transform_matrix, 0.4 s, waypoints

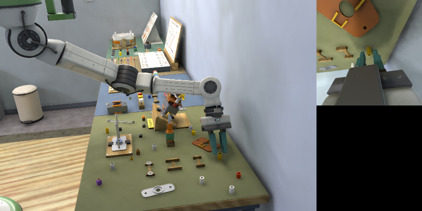R 936 -133 35, 3 -45 -89, 100 7 0, 26. Base. Camera 658 -991 608, 8 91 -40, 99 -11 -6
matrix: -0.061 0.998 0.029 0.936 0.890 0.067 -0.452 -0.133 -0.453 -0.001 -0.892 0.035; gripper: 0.026
base: 0.000 0.000 0.000

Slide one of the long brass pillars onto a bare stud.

matrix: -0.060 0.998 0.030 0.936 0.890 0.067 -0.451 -0.133 -0.452 -0.001 -0.892 0.028; gripper: 0.000
